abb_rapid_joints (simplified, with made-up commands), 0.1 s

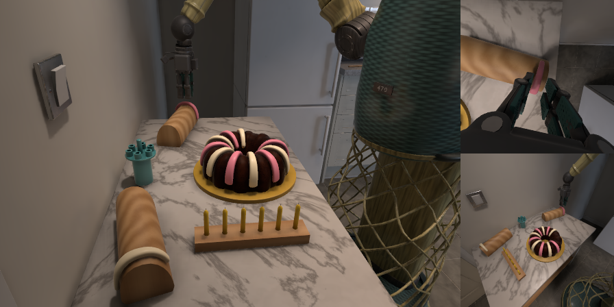R joints 157 35 -17 113 -40 -38 39, 592 -553 130, 1 -1 -100, -62 -79 0, 26. Torso joints 662. Base. Camera 1012 528 462, -44 -77 -46, -87 49 2
MoveAbsJ [156.6,35.3,-16.8,112.8,-39.8,-38.1,39.3], v10, fine, tool0;
g_MoveTo 25.7;
Set_torso [662.5];
Set_base [0.0,0.0,0.0];

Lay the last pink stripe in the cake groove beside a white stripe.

MoveAbsJ [155.8,35.4,-16.8,112.8,-39.9,-37.4,39.4], v40, fine, tool0;
